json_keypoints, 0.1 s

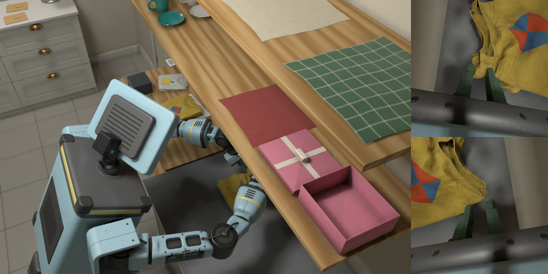R 732 -81 62, 42 32 -85, 90 0 44, 22. L 711 62 62, 41 -32 -85, -90 -1 -43, 22. Base. Camera 83 -955 1449, 27 65 -71, 91 -40 -2
{"right": {"points": [681.8, -119.0, 163.9, 713.2, -81.1, 52.4, 751.1, -81.1, 71.1]}, "left": {"points": [660.8, 100.0, 164.5, 691.9, 62.0, 53.1, 729.3, 62.5, 71.1]}, "base": [0.0, 0.0, 0.000]}

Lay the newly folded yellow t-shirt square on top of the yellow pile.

{"right": {"points": [679.7, -122.6, 177.1, 711.2, -84.2, 65.8, 749.1, -84.1, 84.6]}, "left": {"points": [659.4, 102.4, 177.9, 690.6, 64.3, 66.5, 727.9, 64.8, 84.5]}, "base": [0.0, 0.2, 0.000]}
